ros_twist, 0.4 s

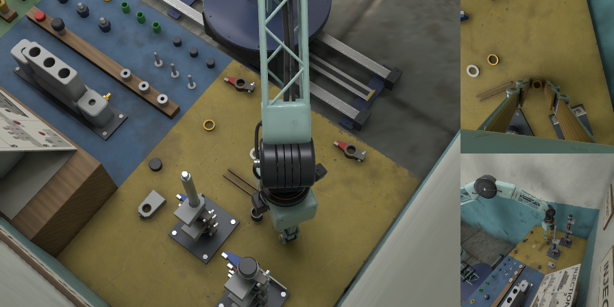R 829 670 25, 0 0 -100, 50 87 0, 44. Camera 1136 862 1223, -28 -29 -91, -62 78 -6

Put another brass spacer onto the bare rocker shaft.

twist: {linear: {x: 0.000, y: 0.000, z: 0.000}, angular: {x: 0.00, y: 0.00, z: 0.00}}
gripper: {position: 0.017}
